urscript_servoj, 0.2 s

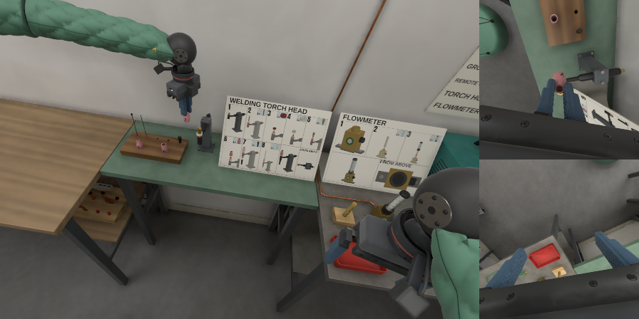R joints -37 86 65 119 101 -116 28, 499 -612 1211, 0 0 -100, 0 100 0, 110. L joints 114 17 -113 83 -65 79 139, 851 -36 1120, 0 0 -100, 99 -16 0, 15. Torso joints 664. Base. Camera 289 -422 1604, 65 19 -73, 38 -92 10
servoj([-0.6380, 1.4967, 1.1318, 2.0776, 1.7628, -2.0249, 0.4916]) # right
rq_move(0) # right
servoj([1.9954, 0.3039, -1.9737, 1.4542, -1.1341, 1.3703, 2.4340]) # left
rq_move(220) # left
set_torso([0.664])
set_base([0.000, 0.000, 0.0000])

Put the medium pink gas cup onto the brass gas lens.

servoj([-0.6372, 1.4979, 1.1326, 2.0799, 1.7649, -2.0252, 0.4950]) # right
servoj([1.9994, 0.2384, -1.9914, 1.4086, -1.1062, 1.3463, 2.6924]) # left
rq_move(232) # left
set_base([0.000, 0.000, 0.0002])
